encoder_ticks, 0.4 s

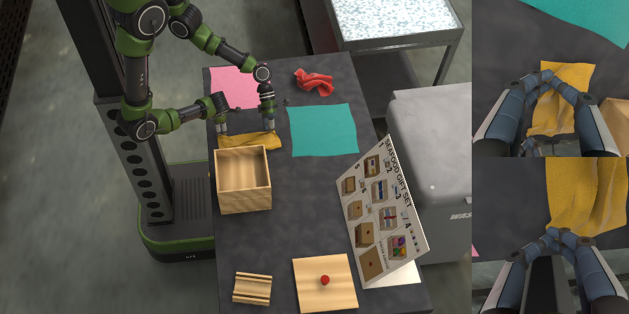R joints -36 -22 91 37 -53 105, 239 -48 36, 0 -7 -100, 4 -100 7, 0, tips 0 -2 145, 12 3 146, -12 3 146. L joints -29 7 61 51 -48 98, 433 -61 37, 2 -12 -99, 15 -98 12, 0, tips 0 6 146, 12 -4 147, -12 -6 148. Torso joints 842. Base. Camera 300 -1272 1566, -1 58 -81, 99 -8 -7
1634,1795,3083,2474,1445,3244,0,0,-2,145,12,3,146,-12,3,146,1720,2128,2736,2632,1503,3166,0,0,6,146,12,-4,147,-12,-6,148,842,0,0,2048

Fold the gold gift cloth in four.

1635,1794,3088,2472,1441,3247,0,0,-1,144,12,1,145,-12,1,145,1720,2125,2746,2627,1499,3173,0,0,-10,138,12,7,142,-12,7,142,842,0,0,2048
